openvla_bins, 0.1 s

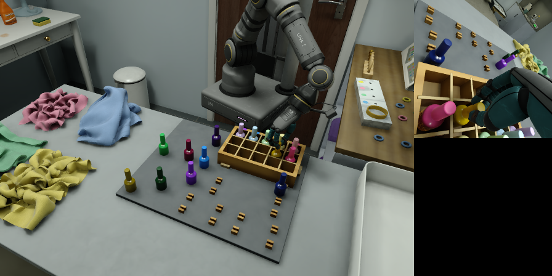R 214 17 867, -2 76 65, -91 26 -33, 7, tips 12 29 104, 20 48 105, 5 49 105. Base. Camera 1439, 1 -77 -64

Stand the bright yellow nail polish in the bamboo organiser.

128 128 128 128 128 128 0 128 128 128 128 128 128 128 128 128 128 128 128
